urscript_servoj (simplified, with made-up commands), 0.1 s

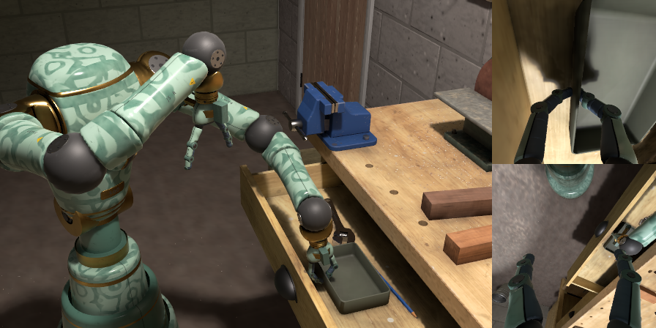R joints 104 12 -66 93 101 -115 -5, 357 22 379, 0 0 -100, 0 100 0, 83, tips 0 -50 96, 0 49 97. L joints 56 39 -68 74 53 -77 -89, 463 233 21, 10 12 -99, 53 83 15, 0, tips 0 6 95, 0 -5 96. Torso joints 346. Camera 960 -560 839, -58 65 -50, 75 66 -2
right: servoj([1.8144, 0.2070, -1.1479, 1.6227, 1.7588, -2.0123, -0.0818])
right: rq_move(0)
right: set_thumb([0.000, -0.050, 0.096])
right: set_index([0.000, 0.049, 0.097])
left: servoj([0.9809, 0.6859, -1.1804, 1.2971, 0.9334, -1.3444, -1.5514])
left: rq_move(255)
left: set_thumb([0.000, 0.006, 0.095])
left: set_index([0.000, -0.005, 0.096])
set_torso([0.346])

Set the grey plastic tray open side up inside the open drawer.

left: servoj([0.9803, 0.6854, -1.1811, 1.2958, 0.9323, -1.3428, -1.5512])
left: rq_move(231)
left: set_thumb([0.000, 0.011, 0.095])
left: set_index([0.000, -0.011, 0.096])
